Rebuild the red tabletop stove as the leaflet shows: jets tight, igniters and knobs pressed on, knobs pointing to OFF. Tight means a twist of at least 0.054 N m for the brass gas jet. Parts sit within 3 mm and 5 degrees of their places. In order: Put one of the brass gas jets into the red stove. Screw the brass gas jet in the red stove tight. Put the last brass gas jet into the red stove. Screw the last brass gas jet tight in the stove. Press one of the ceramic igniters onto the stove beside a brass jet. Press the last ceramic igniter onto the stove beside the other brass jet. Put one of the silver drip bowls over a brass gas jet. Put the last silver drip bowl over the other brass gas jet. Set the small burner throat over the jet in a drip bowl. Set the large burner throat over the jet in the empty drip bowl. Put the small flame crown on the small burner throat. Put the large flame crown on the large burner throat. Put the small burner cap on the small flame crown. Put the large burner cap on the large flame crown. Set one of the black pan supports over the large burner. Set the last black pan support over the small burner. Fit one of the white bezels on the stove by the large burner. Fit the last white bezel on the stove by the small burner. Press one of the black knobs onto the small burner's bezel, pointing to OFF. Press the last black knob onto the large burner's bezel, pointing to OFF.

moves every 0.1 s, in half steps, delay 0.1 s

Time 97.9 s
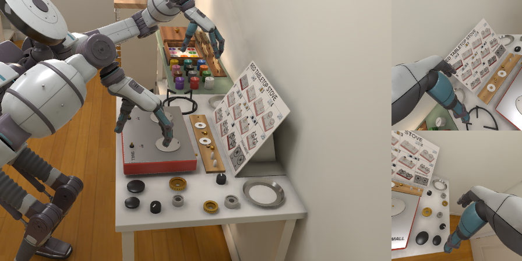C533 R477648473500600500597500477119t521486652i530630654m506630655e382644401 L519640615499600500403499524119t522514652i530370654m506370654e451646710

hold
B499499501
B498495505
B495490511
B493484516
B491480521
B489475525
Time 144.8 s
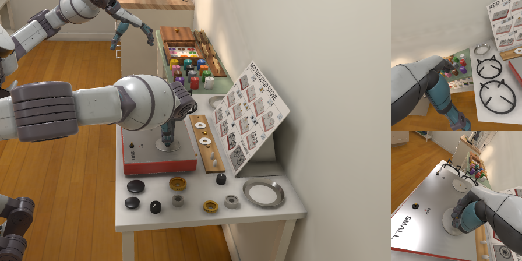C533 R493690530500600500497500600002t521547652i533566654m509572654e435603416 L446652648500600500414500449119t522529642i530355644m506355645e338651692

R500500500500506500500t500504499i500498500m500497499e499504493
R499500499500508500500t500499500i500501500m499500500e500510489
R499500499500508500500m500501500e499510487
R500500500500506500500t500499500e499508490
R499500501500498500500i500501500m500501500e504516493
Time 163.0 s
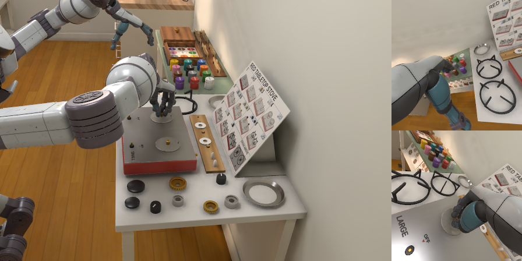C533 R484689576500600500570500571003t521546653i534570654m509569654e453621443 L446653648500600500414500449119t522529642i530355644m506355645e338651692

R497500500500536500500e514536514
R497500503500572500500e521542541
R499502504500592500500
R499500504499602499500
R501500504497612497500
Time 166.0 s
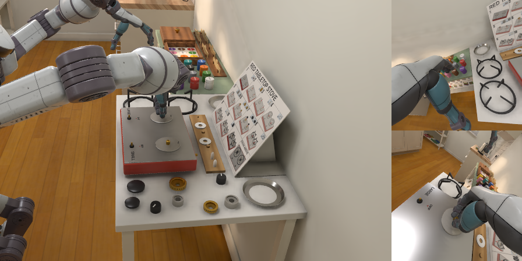C533 R484689576500600500480500598003t521546653i534569654m509571655e446600455 L446653648500600500414500449119t522529642i530355644m506355645e337650692

hold
hold
hold
R497502497500502500500t501505499i499497499m500497499e501506493
R497502500500506500500t499500500i500499500m500499500e503508492
R497502500500508500500t500499500i500501500m500501500e503508492
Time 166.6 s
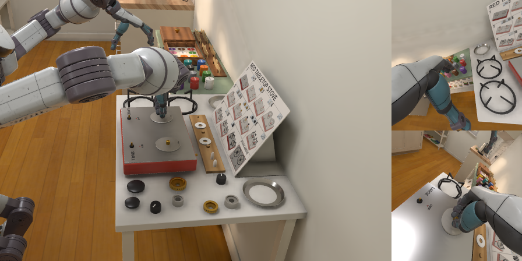C533 R484689576500600501481499598004t521546653i534569654m509571655e447601454 L446653648500600500414500449119t522529642i530355644m506355645e338651692

R499502499500508500500i500501500e501504493
R499502499499506501500t501500500i500502500m500502500e501504496
R499500499499498501500t501499500e506514492
R500502500500460500500t501495500i500505500m500506500
R500500500500420500500t501493500i500507500m500508500
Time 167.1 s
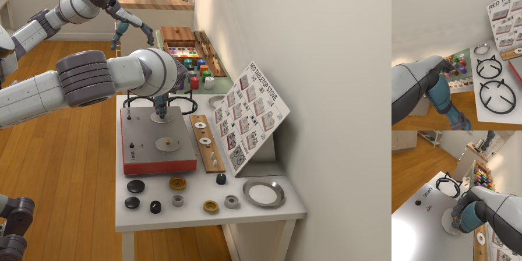C533 R484689576500600500485500599007t521544653i534571654m509573655e447602453 L446652648500600500414500449119t522529642i530355644m506355645e338651692

R504504499499394501500t500495500i500505500m500507499
R506502503499384501500m500501499
R503502506499378501500
R500498506497378500500e507540641
R499498504496378501500m500499500
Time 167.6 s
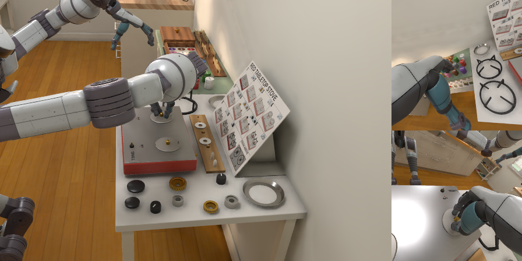C533 R485689576501600502412500547019t521538653i534577654m509579654e457625470 L446652648500600500414500449119t522529642i530355644m506355645e338651692

R500498503494378500500
R501500504496384499500e479502607
R500498506494394497500e468464587
R497496503494398497500e461434575
R499494501497392497500e463428551
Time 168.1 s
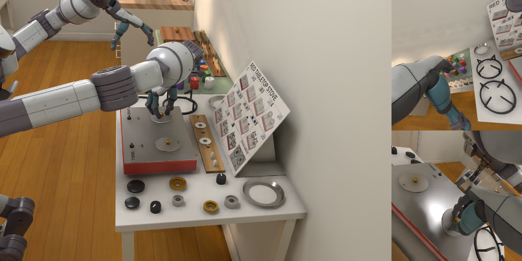C533 R485689577499600502416500446019t521538653i534577654m509578654e454626499 L446653648500600500414500449119t522529642i530355644m506355645e338651692

R497498500497386497500
R500498500497382497500e490464484
R500498500497378497500
R500496500500378497500
R496496501500378497500
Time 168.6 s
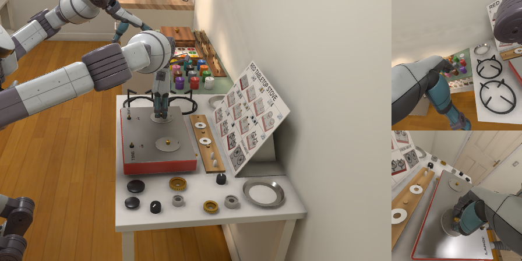C533 R484689577499600500516500401019t521538653i534577654m509578654e449611497 L446653648500600500414500449119t522529642i530355644m506355645e338651692

R496498499501378499500
R496498499501376499500
R497498497501376499500e524520370
R497498497503378500500
R501500496504384501500
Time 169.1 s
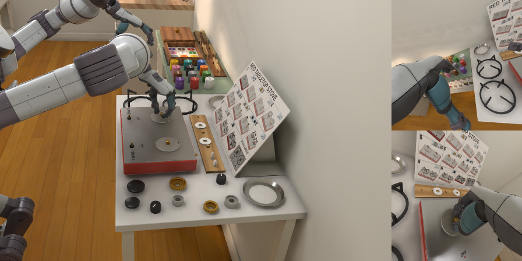C533 R483689577499600499592500461019t521538653i534577654m509578654e451609476 L446652648500600500414500449119t522529642i530355644m506355645e337651692

R500498497504388499500t500502500i500499500m500499500
R499498499504398499500t500505500i500496500m500496500
R500500497504408501500t500505500m500496500e499536411
R503500497504420501500t500505500i500495500m500496500e496526433
R501498499504454501500t500505500i500495500m500496500
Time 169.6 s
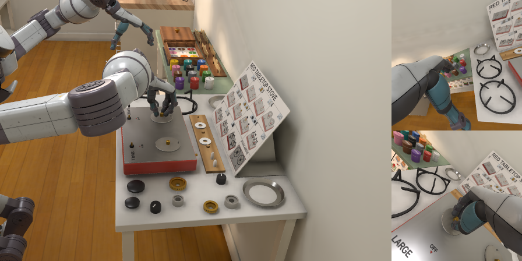C533 R483689576500600498580501560011t521543653i534574654m509575654e453619445 L446652648500600500414500449119t522529642i530355644m506355645e337651692

R500498500504490501500t500505500i500495500m500495500
R500498500503508500500t500505500i499500500m499500500
R500500500501518501500t501504498i499498499m500499499
R499500501501546501500t501509497i499496499m500497498e513524524
R500500503500578500500t501508497m500495498e516520554
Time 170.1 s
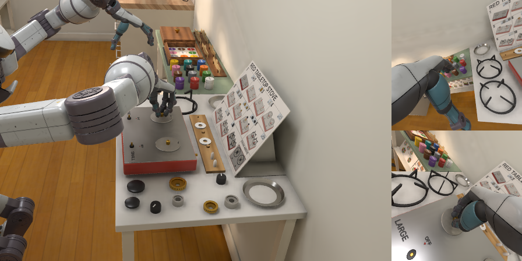C533 R483689576500600500576500565006t521546654i534571655m509573655e453619444 L446652648500600500414500449119t522529642i530355644m506355645e338651692

R501502504499598499500i499495498
R501500504499608499500t501508497
R503502503497614500500t501511496i499495498m500495498e499474624
R503502503496618499500e489466637
R504502501496620499500t501512496e486478634
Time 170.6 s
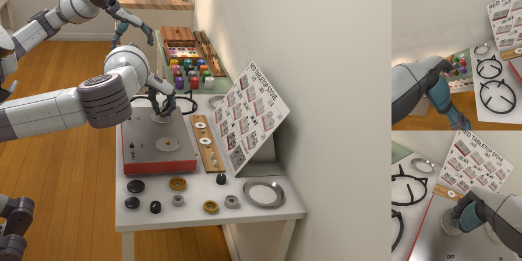C533 R483689577499600502596502473003t521547653i534569654m509571654e455617472 L446652648500600500414500449119t522529642i530355644m506355645e338651692

R504502501494620500500e479480627
R504502499494622500500e471474619
R504500499496622499500
R506502497497620500500e488520579
R504504496497620503500e487514569
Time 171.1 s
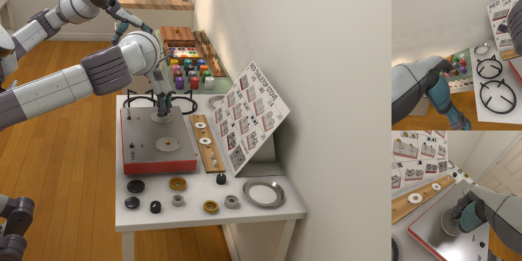C533 R484689578501600502519501402002t521547653i534569654m509570654e450616499 L446652648500600500414500449119t522529642i530355644m506355645e338651692

R503502494496620501500e487508549
R503502494497618500500
R503504494500616500500
R501504493501618501500
R501504493501620501500
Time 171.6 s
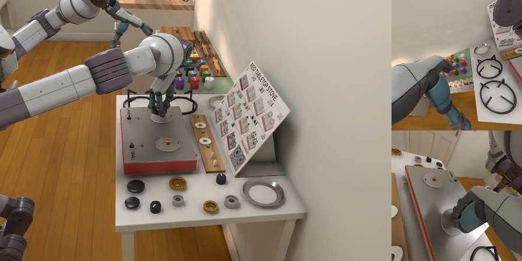C533 R484689578501600500422501437002t521546653i534568654m509570653e452621501 L446653648500600500414500449119t522529642i530355644m506355645e338651692

R500504494501620501500
R500504494503620503500
R499504493503622503500
R497504494504622501500e498458367
R497504494503622500500
